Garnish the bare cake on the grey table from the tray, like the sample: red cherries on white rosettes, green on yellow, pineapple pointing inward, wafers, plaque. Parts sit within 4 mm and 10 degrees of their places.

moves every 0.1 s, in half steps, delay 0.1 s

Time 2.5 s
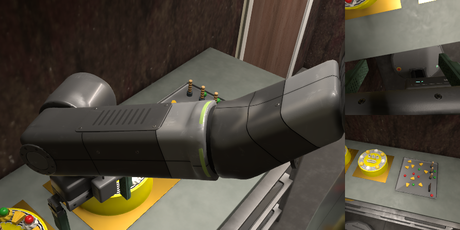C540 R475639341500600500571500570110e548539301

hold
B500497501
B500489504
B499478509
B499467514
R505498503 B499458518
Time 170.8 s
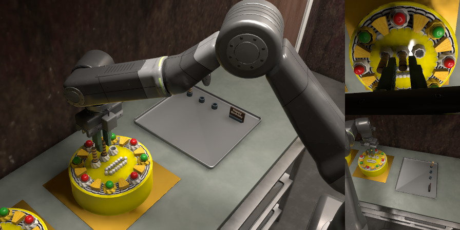C540 R463675419500600500564500577018e537574381

R501476499
R504454504
R522454532
R541470564
R553486586
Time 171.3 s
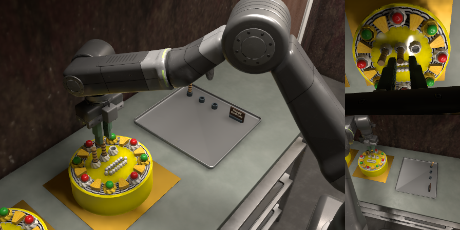C540 R466668423500600500564500577018e541570384

R558496593
R562504594
R562508594
R561510593
R559512594
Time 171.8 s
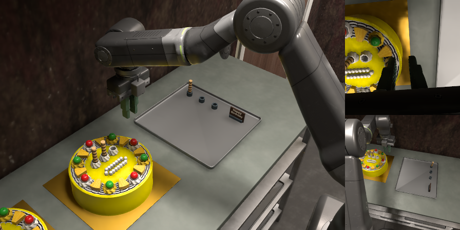C540 R480668446500600500564500577018e546570394

R559512594
R561514593
R559514592
R559516592
R559518592
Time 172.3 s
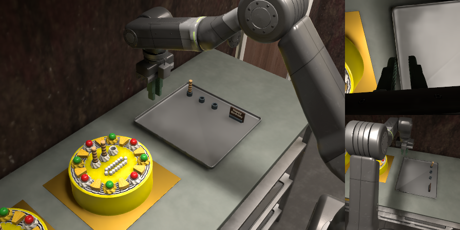C540 R497672474500600500564500577018e552575412

R558518593
R556520592
R558522590
R559524589
R556526586
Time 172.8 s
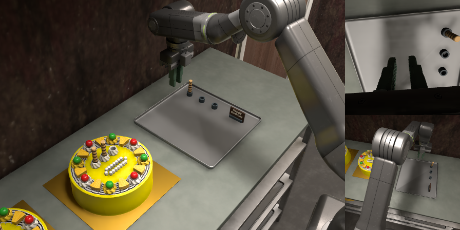C540 R513678500500600500564500577018e557585428

R549526576
R539526561
R525524540
R516520521
R507510507
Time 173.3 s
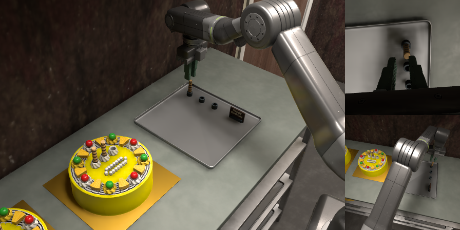C540 R523685517500600500564500577018e559594437

hold
hold
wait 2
R498498496
hold
R498496496
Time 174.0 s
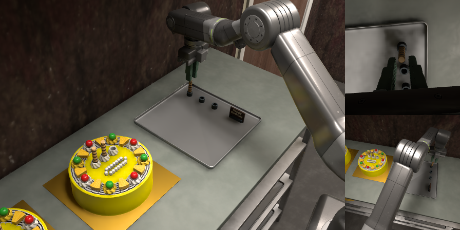C540 R524687518500600500564500577018e560595438

hold
hold
hold
R500514497
R500528497
R500530497
